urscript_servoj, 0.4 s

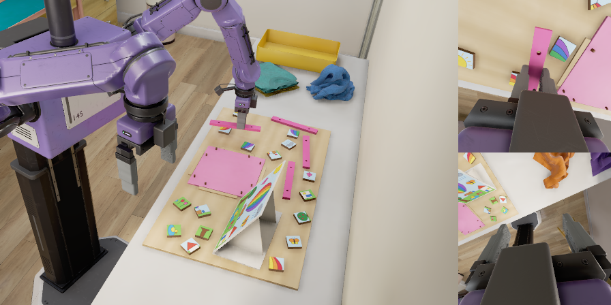R joints 140 35 58 74 -7 -129 77, 530 -247 1255, 0 0 -100, 0 -100 0, 94. L joints 136 10 -38 121 57 -30 -51, 334 473 876, 1 1 -100, 39 -92 0, 22. Torso joints 775. Base. Camera 936 -708 1781, -38 69 -62, 85 52 7
servoj([2.4488, 0.6188, 1.0207, 1.2905, -0.1184, -2.2446, 1.3517]) # right
rq_move(0) # right
servoj([2.3711, 0.1715, -0.6630, 2.1062, 0.9984, -0.5215, -0.8822]) # left
rq_move(195) # left
set_torso([0.775])
set_base([0.000, 0.000, 0.0000])

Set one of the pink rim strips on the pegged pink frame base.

servoj([2.4490, 0.6179, 1.0211, 1.2901, -0.1176, -2.2445, 1.3520]) # right
servoj([2.3549, 0.0480, -0.4093, 2.1790, 1.0106, -0.3776, -0.8537]) # left
rq_move(223) # left
set_base([0.000, 0.000, 0.0005])
